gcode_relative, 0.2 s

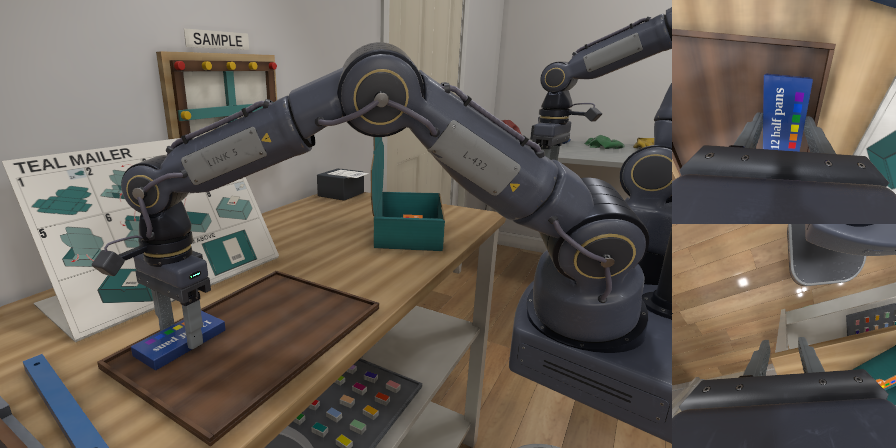R 301 -298 142, 0 0 -100, 0 100 0, 40. L 471 598 26, 0 0 -100, 99 15 0, 58. Base. Camera -101 828 380, 68 -66 -32, -70 -71 -2

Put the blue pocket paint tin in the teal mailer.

T2 G91 G1 X0.0 Y-0.1 Z0.0 A0.3 B0.1 C0.0 S54.8
